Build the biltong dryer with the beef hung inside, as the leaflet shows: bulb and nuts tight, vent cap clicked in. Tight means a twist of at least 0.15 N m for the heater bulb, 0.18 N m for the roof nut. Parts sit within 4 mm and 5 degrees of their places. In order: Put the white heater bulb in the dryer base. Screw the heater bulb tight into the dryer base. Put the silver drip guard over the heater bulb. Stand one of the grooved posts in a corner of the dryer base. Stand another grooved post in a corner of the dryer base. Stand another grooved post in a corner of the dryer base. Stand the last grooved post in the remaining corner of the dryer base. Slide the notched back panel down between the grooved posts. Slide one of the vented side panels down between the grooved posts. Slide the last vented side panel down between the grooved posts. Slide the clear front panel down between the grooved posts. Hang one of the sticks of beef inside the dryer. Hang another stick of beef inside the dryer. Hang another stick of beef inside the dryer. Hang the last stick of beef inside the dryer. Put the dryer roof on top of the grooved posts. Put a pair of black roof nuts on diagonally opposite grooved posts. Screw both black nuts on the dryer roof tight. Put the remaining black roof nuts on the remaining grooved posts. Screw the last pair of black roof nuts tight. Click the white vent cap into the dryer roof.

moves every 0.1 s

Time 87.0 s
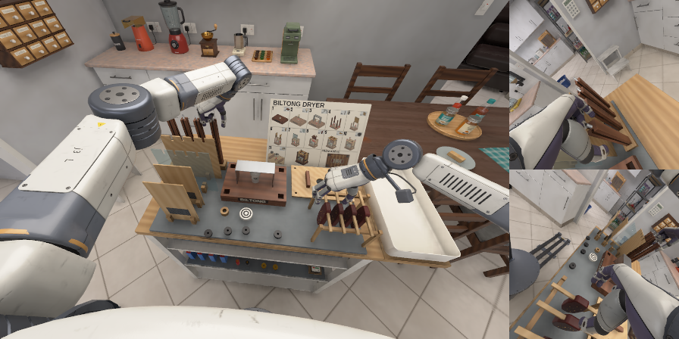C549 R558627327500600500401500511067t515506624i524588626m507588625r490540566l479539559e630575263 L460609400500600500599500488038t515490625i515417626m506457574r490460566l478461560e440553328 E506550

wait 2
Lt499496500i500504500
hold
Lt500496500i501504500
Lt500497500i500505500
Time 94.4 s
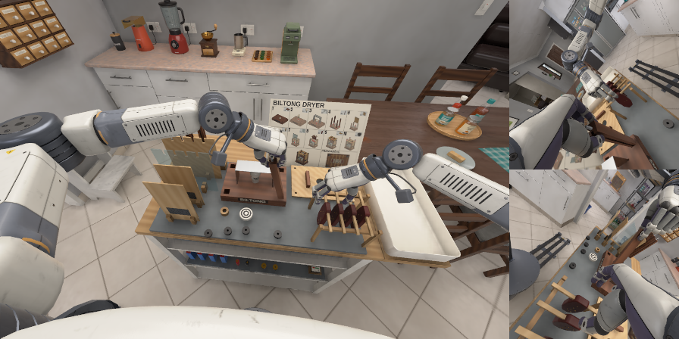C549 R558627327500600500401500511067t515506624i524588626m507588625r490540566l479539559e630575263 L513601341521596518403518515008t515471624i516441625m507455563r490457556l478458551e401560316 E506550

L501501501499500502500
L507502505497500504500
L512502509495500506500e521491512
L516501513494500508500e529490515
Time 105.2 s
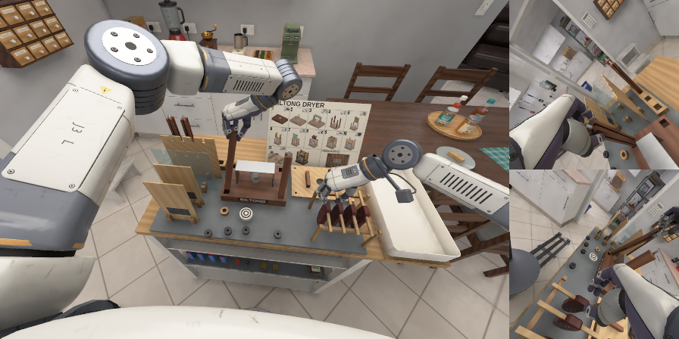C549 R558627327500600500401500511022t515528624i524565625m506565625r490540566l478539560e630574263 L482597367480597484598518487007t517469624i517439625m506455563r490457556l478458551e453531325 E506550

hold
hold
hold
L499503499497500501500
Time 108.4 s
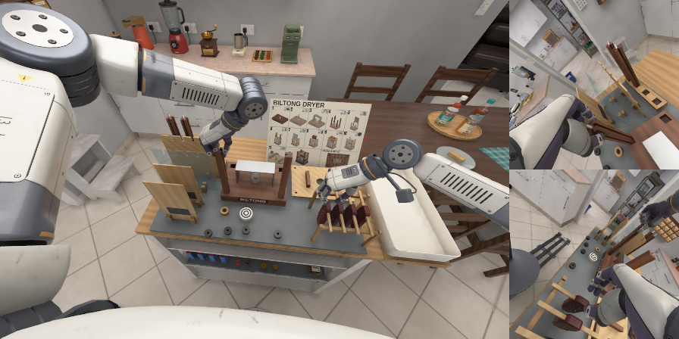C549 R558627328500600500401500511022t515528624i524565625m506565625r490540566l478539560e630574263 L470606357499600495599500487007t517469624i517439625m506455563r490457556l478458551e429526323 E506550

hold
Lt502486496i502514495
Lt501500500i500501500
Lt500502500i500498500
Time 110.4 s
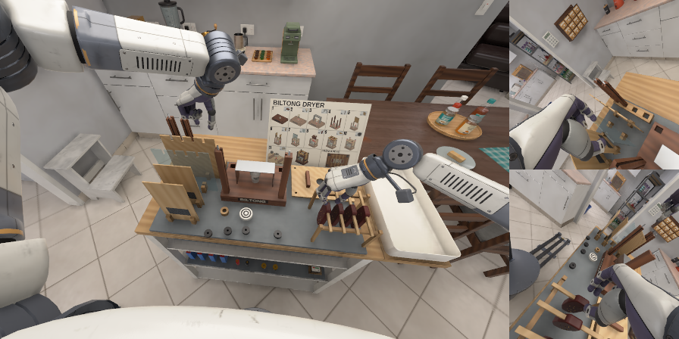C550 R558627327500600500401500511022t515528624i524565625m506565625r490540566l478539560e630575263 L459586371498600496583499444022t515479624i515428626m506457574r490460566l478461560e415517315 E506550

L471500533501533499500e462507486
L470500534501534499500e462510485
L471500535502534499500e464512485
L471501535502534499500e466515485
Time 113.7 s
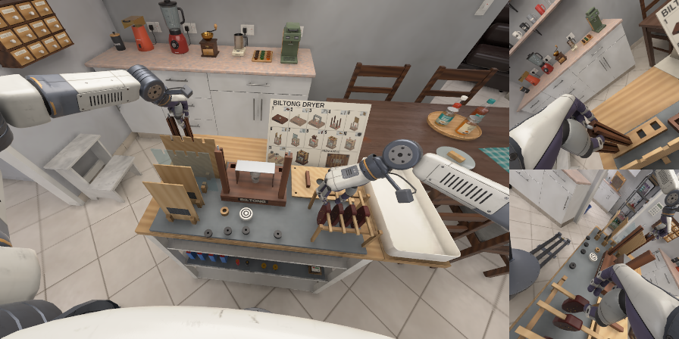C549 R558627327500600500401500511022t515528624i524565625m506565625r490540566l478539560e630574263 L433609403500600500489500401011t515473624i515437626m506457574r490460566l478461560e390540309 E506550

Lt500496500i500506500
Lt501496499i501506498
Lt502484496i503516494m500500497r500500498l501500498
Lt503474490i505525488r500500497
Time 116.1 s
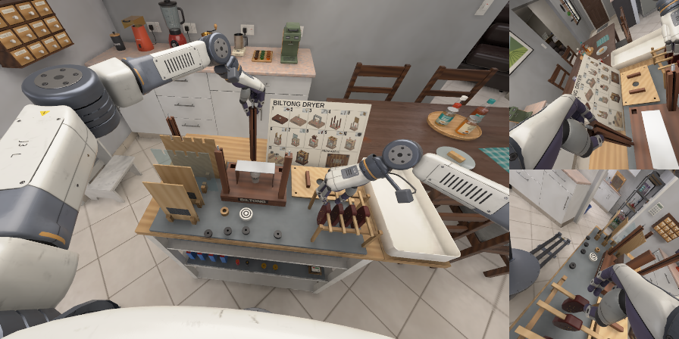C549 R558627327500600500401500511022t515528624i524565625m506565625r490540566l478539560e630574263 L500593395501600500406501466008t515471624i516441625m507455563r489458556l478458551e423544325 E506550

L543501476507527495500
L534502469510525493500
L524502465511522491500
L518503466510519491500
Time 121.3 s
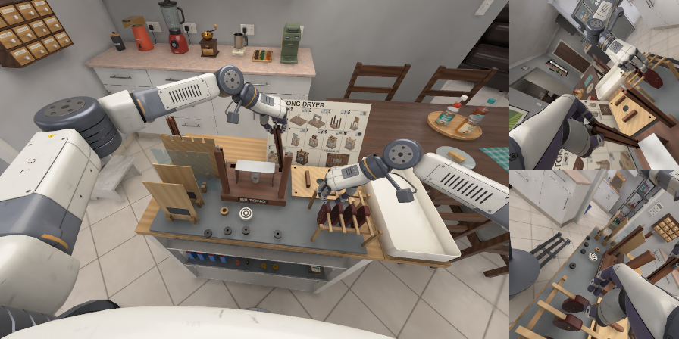C549 R558627327500600500401500511022t515528624i524565625m506565625r490540566l478539560e630574263 L517599377523595520403522511007t515470624i516440626m507455563r490457556l478458550e418557324 E506550

L498505498
L497502496
L496500496
L495500496
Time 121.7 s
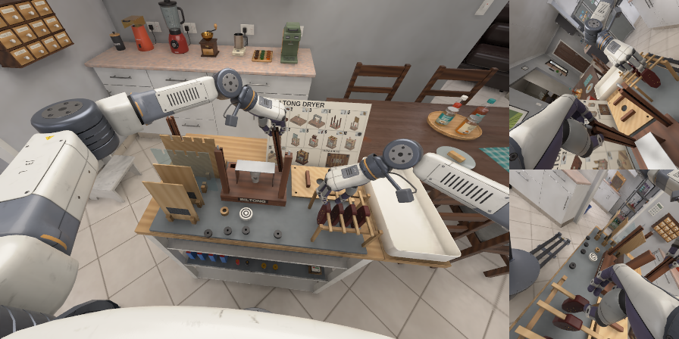C549 R558627327500600500401500511022t515528624i524565625m506565625r490540566l478539560e630574263 L516600375523595520403522511007t515470624i516440626m507455563r490457556l478458550e416557323 E506550

L497501498
L500502501499500502500
L507502505497500504500e515494505
L512501509495500506500e527491509
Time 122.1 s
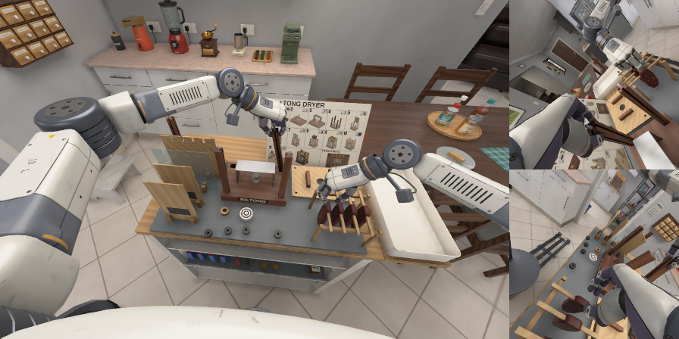C549 R558627327500600500401500511022t515528624i524565625m506565625r490540566l478539560e630575263 L517601376520596518402519510007t515470624i516440626m507455563r490457556l478458550e418557324 E506550

L517501513494500507500e536492510
L518501514494500508500e540494509
L517502513495500508500e539493507
L512502511496500506500
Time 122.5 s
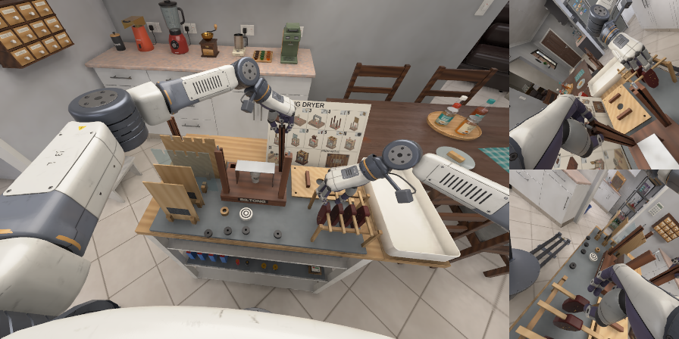C549 R558627327500600500401500511022t515528624i524565625m506565625r490540566l478539560e630574263 L523601381511599511401510509007t515470624i516440626m507455563r490457556l478458550e431554327 E506550

L507502507
hold
hold
hold
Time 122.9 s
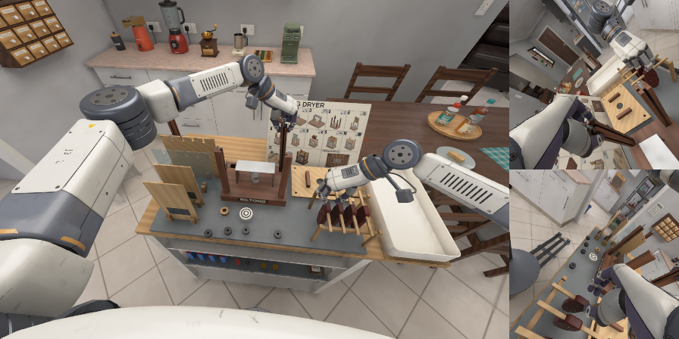C549 R558627327500600500401500511022t515528624i524565625m506565625r490540566l478539560e630574263 L524601382510599509401509509007t515470624i516440626m507455563r490457556l478458550e436553328 E506550

hold
hold
L506505504498500503500
L510510508497500505500
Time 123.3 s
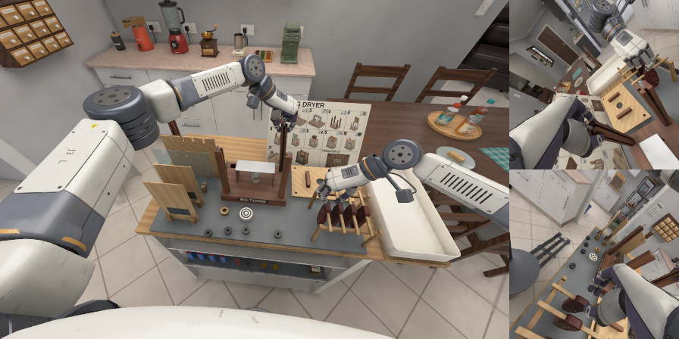C549 R558627328500600500401500511022t515528624i524565625m506565625r490540566l478539560e630574263 L525602383508599508401507509007t515470624i516440626m507455563r490457556l478458550e438553328 E506550

L514514510496500506500
L512514510496500505500
L508509507
L503502503
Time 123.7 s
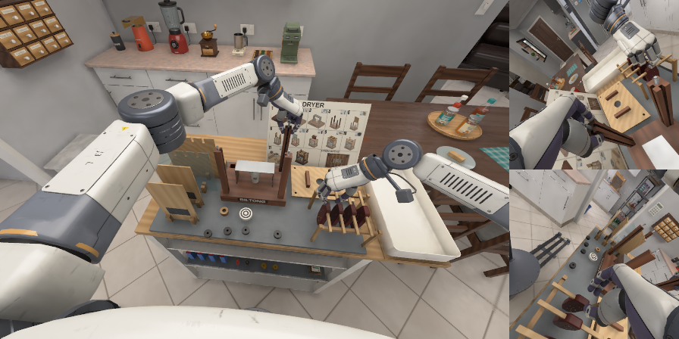C550 R558627327500600500401500511022t515528624i524565625m506565625r490540566l478539560e630574263 L529606385502600504400502509007t515470624i516440626m507455563r490457556l478458550e451555327 E506550

hold
hold
hold
Lt502486496i503516495
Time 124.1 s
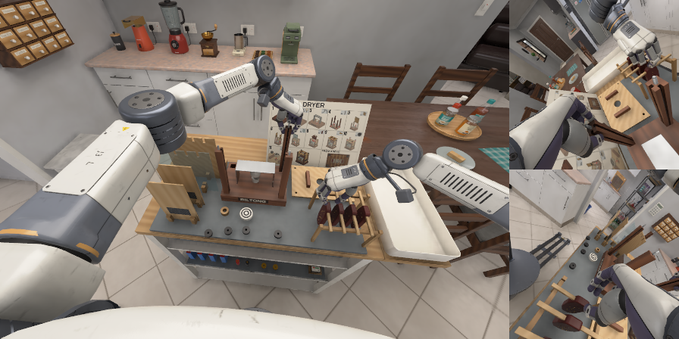C549 R558627328500600500401500511022t515528624i524565625m506565625r490540566l478539560e630574263 L529606385503600504400502509007t515470624i516440626m507455563r490457556l478458550e452555328 E506550

Lt500501500i500501500
Lt500502500i500498500
Lt500504500i499496500
Lt500509500i499488499m500500502r500501502l500501501
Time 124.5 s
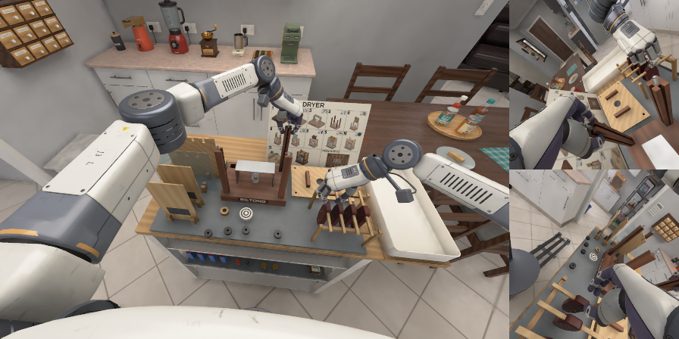C549 R558627327500600500401500511022t515528624i524565625m506565625r490540566l478539560e630574263 L529606385502600504400502509013t515474624i516436626m507455563r490457556l478458551e452555328 E506550

Lt500509500i499489499m500503505r501504503l501502505
Lt500504500i500493499m500500506r500501505l500501504
Li500499500m500500506r500501504l501502504
L500494500t500498500m500500506r500499505l501501504
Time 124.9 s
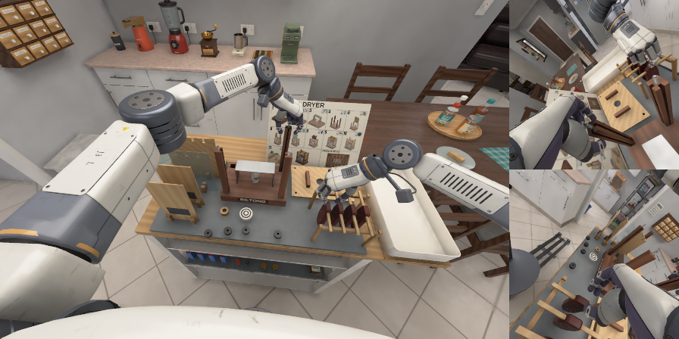C549 R558627327500600500401500511022t515528624i524565625m506565625r490540566l478539560e630574263 L529606385502600504400502509023t515480624i515428625m507456570r490459561l478461556e451555327 E506550

L500484500m500501505l501501504
L500469500m500500502r500499503l500499503
L499456500m500500502r500500502l500500502
L489455502500495500500l500500501e486473500
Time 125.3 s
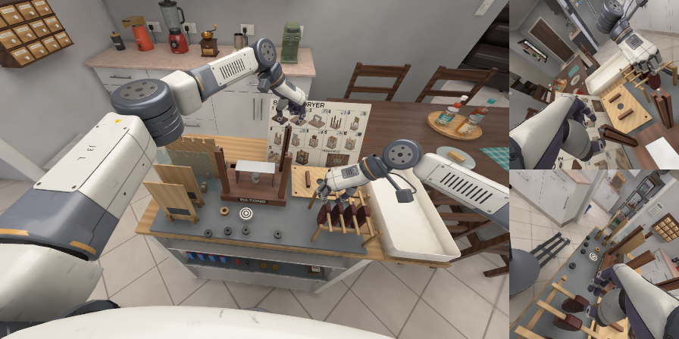C550 R558627327500600500401500511022t515528624i524565625m506565625r490540566l478539560e630574263 L529594385503600504400502509021t515479624i515428625m507457574r490459565l479461559e451550327 E506550

L471465505499488500500r500501501e465476500
L454481508499482500500r500501501e447484499
L443492510499478500500e439489495
L440498510499476500500e439491491
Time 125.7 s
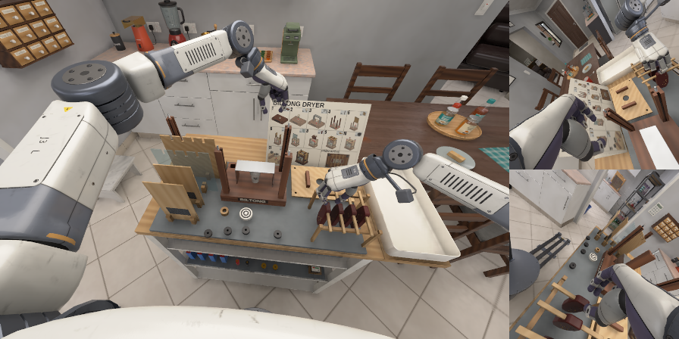C549 R558627327500600500401500511022t515528624i524565625m506565625r490540566l478539560e630574263 L511587389501600504401502484021t515479624i515428625m507457574r490460566l479461560e434543327 E506550

L441500510499476500500e445491488
L442500510499476500500e450490485
L442500510499476500500e455490484
L442500510499477500500e458493482
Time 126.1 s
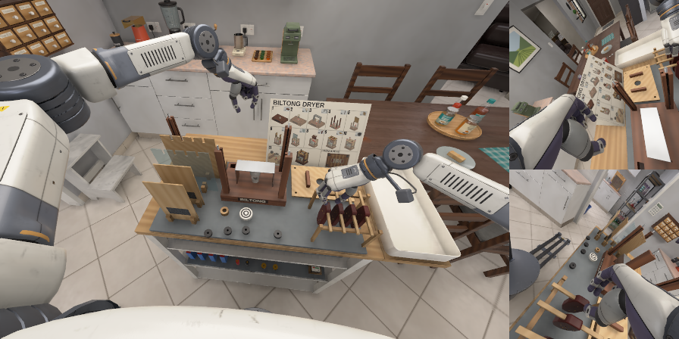C549 R558627327500600500401500511022t515528624i524565625m506565625r490540566l478539560e630574263 L488586393500600503411502454021t515479624i515428625m507457574r490460566l479461560e414539322 E506550

L440500510499476500500e462492482
L439500511499476500500e465493481
L440500510499476500500e469492481
L442500510499477500500e473492481
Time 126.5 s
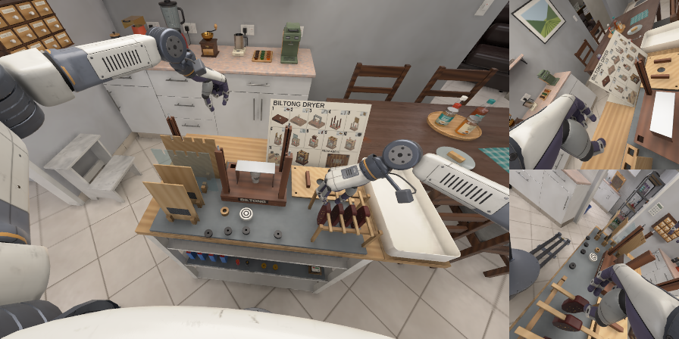C549 R558627327500600500401500511022t515528624i524565625m506565625r490540566l478539560e630574263 L465587396500600502431501428021t515479624i515428625m507457574r490460566l479461560e400537315 E506550

L442499510500476500500
L441499511500476500500
L441500511499476500500
L440501511499476500500
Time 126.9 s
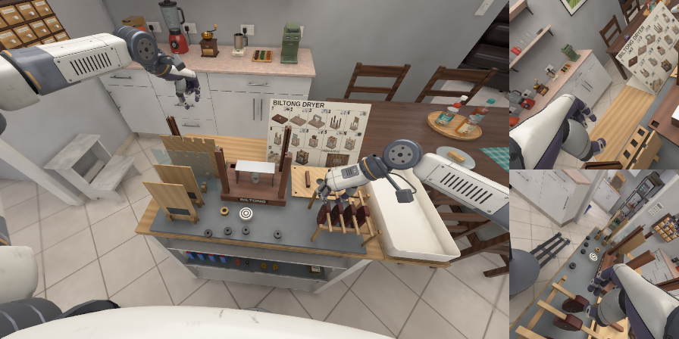C549 R558627327500600500401500511022t515528624i524565625m506565625r490540566l478539560e630574263 L443586401501600501457501410021t515479624i515428625m507457574r490460566l479461560e391535308 E506550

L441500510499476501500e487496488
L444503509499477501500e490496490
L452510508499480500500e493500494
L464516506500486500500
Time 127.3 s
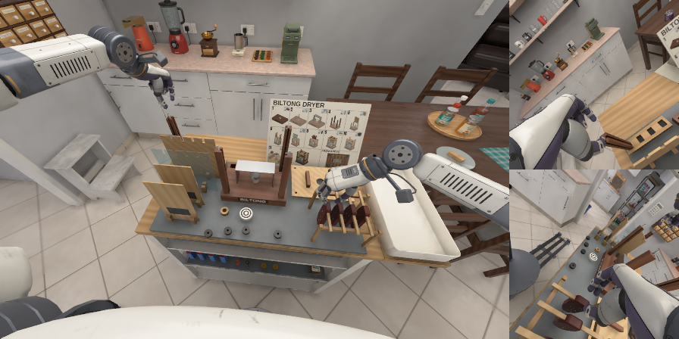C549 R558627328500600500401500511022t515528624i524565625m506565625r490540566l478539560e630575263 L422589404501600500485500401021t515479624i515428625m507457574r490460566l479461560e387535304 E506550

L481520504500492501500
L493516502
L500509501
hold
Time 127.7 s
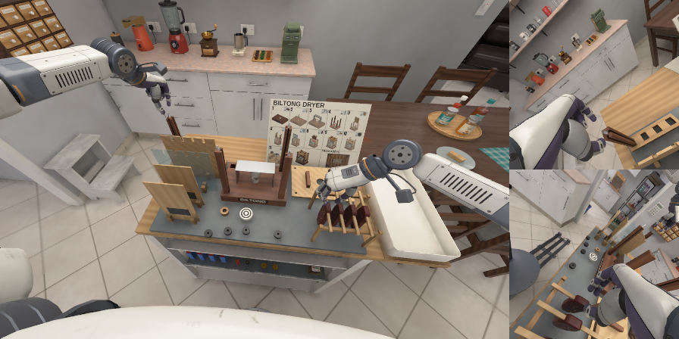C550 R558627327500600500401500511022t515528624i524565625m506565625r490540566l478539560e630574263 L419594405500600500489500401021t515479624i515428625m507457574r490460566l479461560e386537304 E506550

hold
L500500499
L500502499
L500510500
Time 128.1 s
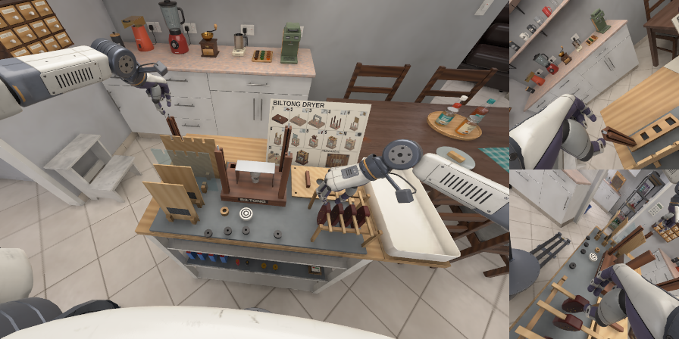C549 R558627327500600500401500511022t515528624i524565625m506565625r490540566l478539560e630574263 L419594405499600500489500401021t515479624i515428625m507457574r490460566l479461560e386537304 E506550

L500519500500500499500
L500528499
L499530499
L499528500e502507503
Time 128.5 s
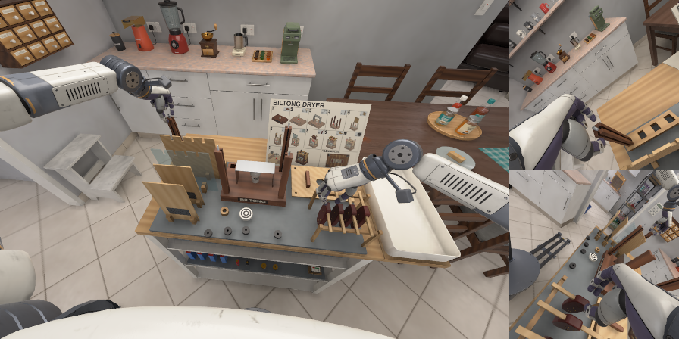C549 R558627327500600500401500511022t515528624i524565625m506565625r490540566l478539560e630574263 L419604404500600500489500401021t515479624i515428625m507457574r490460566l479461560e386541305 E506550

L500522500
L501513500
hold
hold
hold
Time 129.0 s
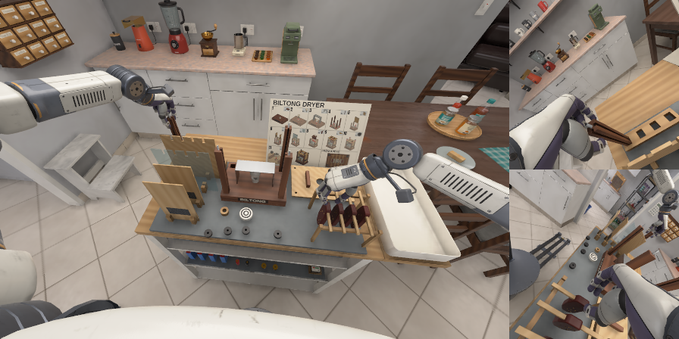C549 R558627327500600500401500511022t515528624i524565625m506565625r490540566l478539560e630574263 L419609404500600500489500401021t515479624i515428625m507457574r490460566l479461560e386542305 E506550

hold
hold
L500499500
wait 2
L499500500
hold
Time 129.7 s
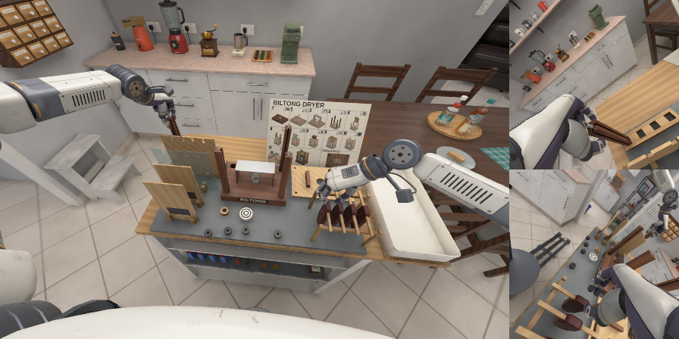C549 R558627327500600500401500511022t515528624i524565625m506565625r490540566l478539560e630574263 L419609404500600500489500401021t515479624i515428625m507457574r490460566l479461560e386542305 E506550

L500500500500499500500
L500500500t500496500i500504500
hold
Li500504500
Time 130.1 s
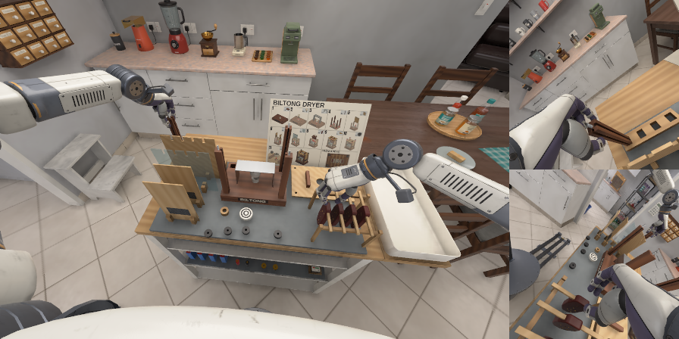C549 R558627327500600500401500511022t515528624i524565625m506565625r490540566l478539560e630574263 L419609404500600500490500401017t515476624i515431625m507457574r490460566l479461560e386542305 E506550

Lt500497500i500505500
Lt500497500
Li500505500
Lt500497500i500505500
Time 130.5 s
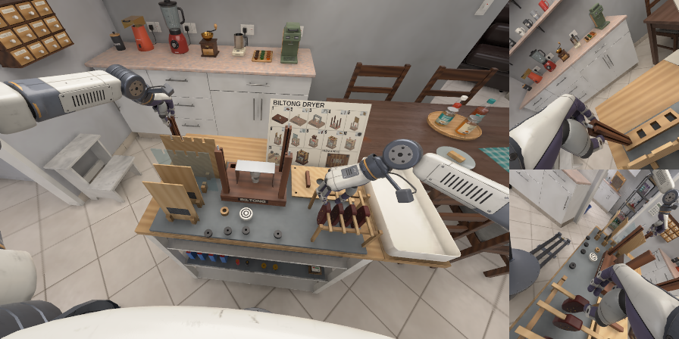C549 R558627327500600500401500511022t515528624i524565625m506565625r490540566l478539560e630574263 L419609404500600500490500401011t515473624i515435625m507457574r490460566l479461560e386542305 E506550

Lt500497500i500505500
Lt500499500i500503500
Lt501490497i502511496m500500498r500500499l500500499
Lt502479493i504521491m500500497r500500497l501500497
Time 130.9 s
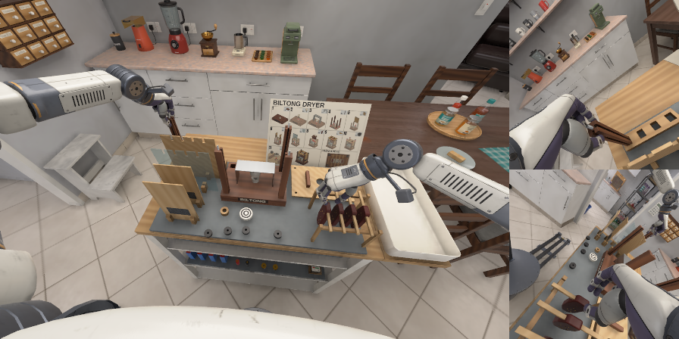C549 R558627327500600500401500511022t515528624i524565625m506565625r490540566l478539560e630574263 L419608404500600500490500401009t515472624i515439626m507457574r490460566l478461559e386542305 E506550

Lt503471489i505527487m500500497
Lm500500497r500500497l501499497
Li504526488m500500497r500500497l501499497
L500497500t503472489m500500497r500500497
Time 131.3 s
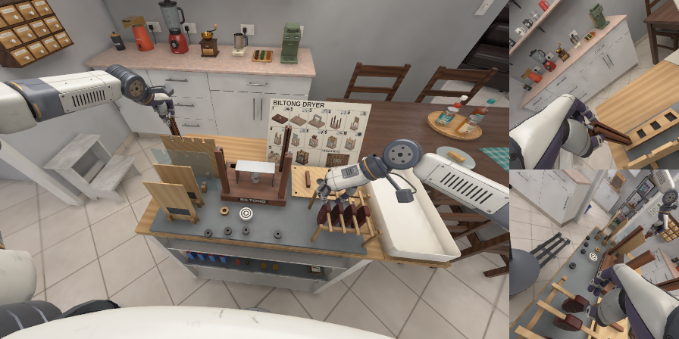C549 R558627327500600500401500511022t515528624i524565625m506565625r490540566l478539560e630574263 L419609404500600500490500401007t515470624i517440625m507457570r490460562l479460556e386542305 E506550

L500489500m500500497r500500497l500500498
L500477500
L501467500m500500497r500499497l500500498
L505463499
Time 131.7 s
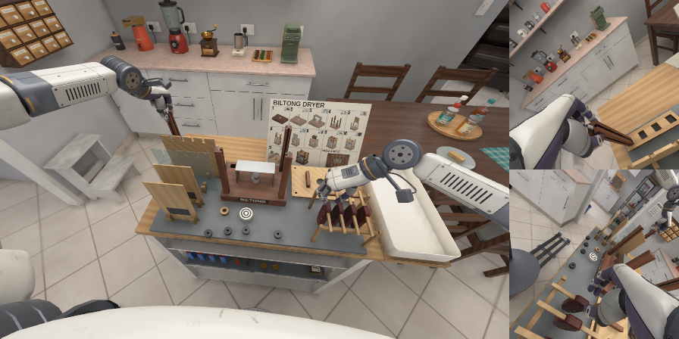C550 R558627327500600500401500511022t515528624i524565625m506565625r490540566l478539560e630574263 L419602404500600500490500401007t515470624i517440625m507457567r491460559l479460553e386540304 E506550

L520469497t504472489m500500497l500499498
L537479496e511484506
L552490494m500499498r499499499e517485511
L558496494e520487513
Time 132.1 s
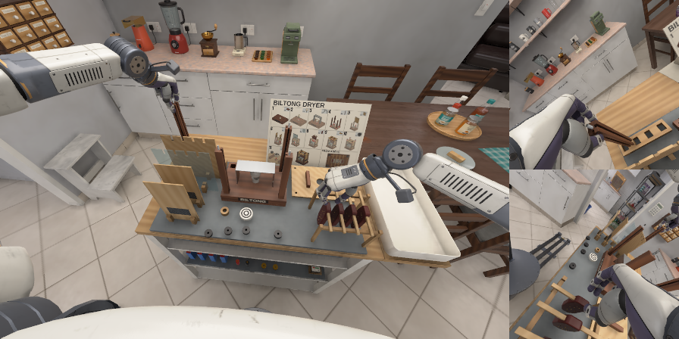C549 R558627327500600500401500511022t515528624i524565625m506565625r490540566l478539560e630574263 L431593403500600500490500401007t515470624i517440625m507456564r490459557l479459551e389534306 E506550

L560499493m500499499r499499499l500499499e523490515
L559500492e525490516
L556501490501500501500e525490514
L554500487502501502500
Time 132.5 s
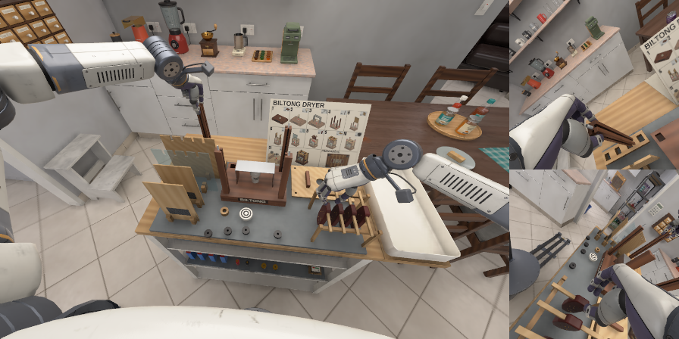C549 R558627327500600500401500511022t515528624i524565625m506565625r490540566l478539560e630574263 L453593400500600500490500401007t515470624i517440625m507455563r490458556l478458551e398530312 E506550

L549501482504501503500
L544501477506500505500
L538502473508500506500t505472489r500499500
L534502471508500507500e519487505
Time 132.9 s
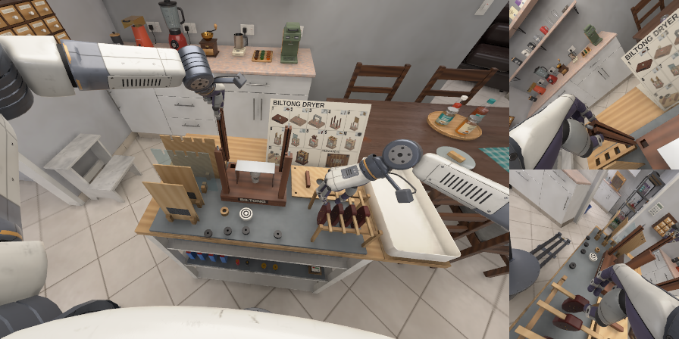C550 R558627327500600500401500511022t515528624i524565625m506565625r490540566l478539560e630574263 L470593392494599508489507401007t515470624i517440625m507455563r490458556l478458551e405527315 E506550

L532502470508500507500e520487505
L531503472508501507500e523489506
L524508479506501505500
L516510487504500504500
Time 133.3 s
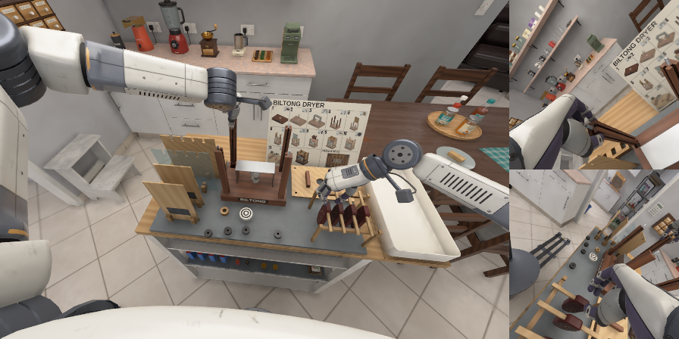C549 R558627327500600500401500511022t515528624i524565625m506565625r490540566l478539560e630574263 L482594382486597519487517402007t516470624i517440625m507455563r490457556l478458551e413523317 E506550

L507508494
hold
hold
hold
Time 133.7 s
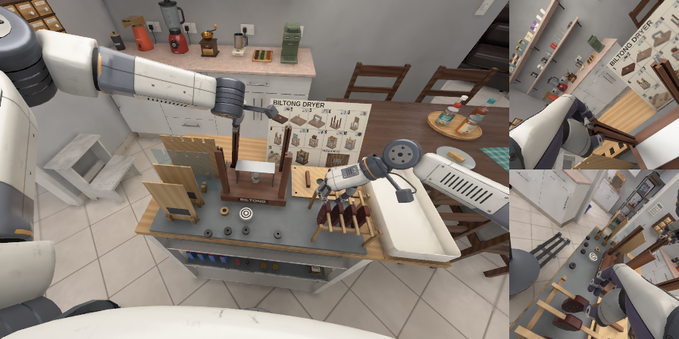C550 R558627327500600500401500511022t515528624i524565625m506565625r490540566l478539560e630574263 L484597380484597520488518402007t516470624i517440625m507455563r490457556l478458551e416524318 E506550

hold
L501502501501498502500
L500505501502496503500
L500507501502497504500
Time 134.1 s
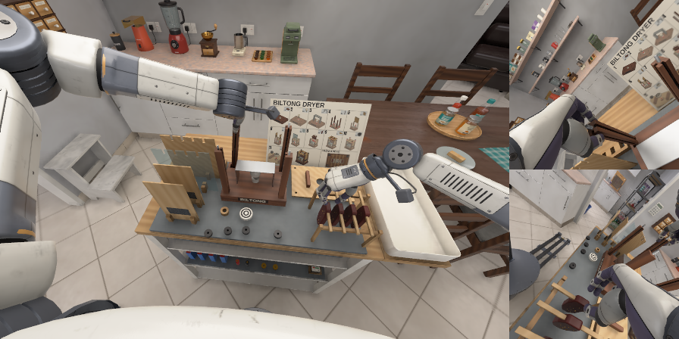C549 R558627327500600500401500511022t515528624i524565625m506565625r490540566l478539560e630574263 L484597381481596520489519402007t516470624i517440625m507455563r490457556l478458551e417524319 E506550

L500507500501498502500
L501505499
L503503496
L504501495
